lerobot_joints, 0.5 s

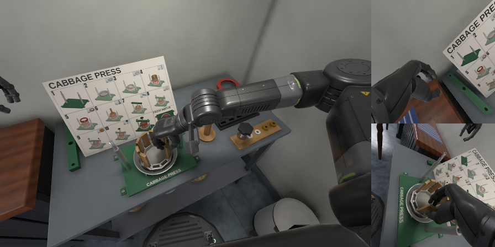R joints 93 36 -102 121 70 -43 21, 362 7 117, 2 2 -100, 30 95 3, 17, tips 15 30 124, 24 62 125, 6 63 125, -10 42 57, -22 42 53. L joints 108 79 -93 100 79 -68 26, 491 449 257, 0 0 -100, -100 -7 0, 29, tips 15 -25 124, 23 -69 125, 6 -69 125, -10 -40 66, -21 -39 60. Torso joints 290. Base. Head -9 49. Camera 89 -10 574, 61 -11 -78, -16 -99 1
{"right_j1.pos": 92.7, "right_j2.pos": 35.7, "right_j3.pos": -102.2, "right_j4.pos": 121.4, "right_j5.pos": 70.3, "right_j6.pos": -42.6, "right_j7.pos": 20.6, "right_grip.pos": 18, "right_thumb_x.pos": 15.4, "right_thumb_y.pos": 30.3, "right_thumb_z.pos": 124.3, "right_index_x.pos": 23.9, "right_index_y.pos": 62.2, "right_index_z.pos": 125.3, "right_middle_x.pos": 6.4, "right_middle_y.pos": 62.7, "right_middle_z.pos": 125.2, "right_ring_x.pos": -10.0, "right_ring_y.pos": 42.0, "right_ring_z.pos": 57.3, "right_little_x.pos": -22.2, "right_little_y.pos": 41.6, "right_little_z.pos": 52.6, "left_j1.pos": 108.2, "left_j2.pos": 79.1, "left_j3.pos": -93.2, "left_j4.pos": 99.5, "left_j5.pos": 79.1, "left_j6.pos": -68.0, "left_j7.pos": 26.4, "left_grip.pos": 30, "left_thumb_x.pos": 15.1, "left_thumb_y.pos": -25.1, "left_thumb_z.pos": 124.5, "left_index_x.pos": 23.4, "left_index_y.pos": -68.7, "left_index_z.pos": 125.5, "left_middle_x.pos": 6.4, "left_middle_y.pos": -68.8, "left_middle_z.pos": 125.2, "left_ring_x.pos": -9.9, "left_ring_y.pos": -40.3, "left_ring_z.pos": 66.0, "left_little_x.pos": -21.5, "left_little_y.pos": -39.2, "left_little_z.pos": 59.8, "t1.pos": 289.7, "forward.pos": 0.0, "left.pos": 0.0, "turn_left.pos": 0.0, "pan.pos": -9.1, "tilt.pos": 49.0}

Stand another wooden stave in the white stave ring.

{"right_j1.pos": 96.8, "right_j2.pos": 36.1, "right_j3.pos": -99.6, "right_j4.pos": 122.8, "right_j5.pos": 74.7, "right_j6.pos": -45.5, "right_j7.pos": 22.1, "right_grip.pos": 18, "right_thumb_x.pos": 15.4, "right_thumb_y.pos": 30.8, "right_thumb_z.pos": 124.3, "right_index_x.pos": 23.9, "right_index_y.pos": 62.8, "right_index_z.pos": 125.3, "right_middle_x.pos": 6.4, "right_middle_y.pos": 63.5, "right_middle_z.pos": 125.2, "right_ring_x.pos": -9.9, "right_ring_y.pos": 39.2, "right_ring_z.pos": 63.9, "right_little_x.pos": -21.6, "right_little_y.pos": 39.6, "right_little_z.pos": 58.7, "left_j1.pos": 108.3, "left_j2.pos": 79.2, "left_j3.pos": -93.1, "left_j4.pos": 99.5, "left_j5.pos": 79.2, "left_j6.pos": -68.1, "left_j7.pos": 26.3, "left_grip.pos": 30, "left_thumb_x.pos": 15.3, "left_thumb_y.pos": -25.5, "left_thumb_z.pos": 124.5, "left_index_x.pos": 23.4, "left_index_y.pos": -68.8, "left_index_z.pos": 125.4, "left_middle_x.pos": 6.4, "left_middle_y.pos": -68.8, "left_middle_z.pos": 125.2, "left_ring_x.pos": -9.9, "left_ring_y.pos": -40.3, "left_ring_z.pos": 65.8, "left_little_x.pos": -21.3, "left_little_y.pos": -39.2, "left_little_z.pos": 59.8, "t1.pos": 288.7, "forward.pos": 0.0, "left.pos": 0.0, "turn_left.pos": 0.0, "pan.pos": -9.2, "tilt.pos": 49.0}
